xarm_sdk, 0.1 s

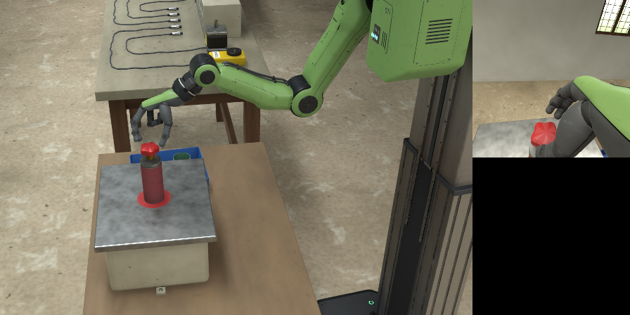R 644 -168 372, 29 35 -89, 83 -56 5, 50, tips 14 15 125, 24 80 126, 6 80 125, -10 42 56. Base. Camera 776 1158 1170, -22 -81 -55, -97 26 0
arm.set_servo_cartesian([644.2, -167.9, 372.4, 176.7, -27.0, 57.7])
arm.set_gripper_position(445)
arm.move_thumb(14.5, 14.5, 124.7)
arm.move_index(24.2, 79.9, 125.8)
arm.move_middle(6.3, 79.7, 124.8)
arm.move_ring(-9.9, 42.5, 55.8)
base.move(0.0, 0.0, 0.0)

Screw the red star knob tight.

arm.set_servo_cartesian([620.7, -181.1, 378.5, 179.4, -12.7, 67.9])
arm.set_gripper_position(542)
arm.move_thumb(14.5, 8.2, 124.7)
arm.move_index(24.1, 85.2, 125.8)
arm.move_middle(6.3, 84.5, 125.7)
arm.move_ring(-9.9, 41.7, 62.2)
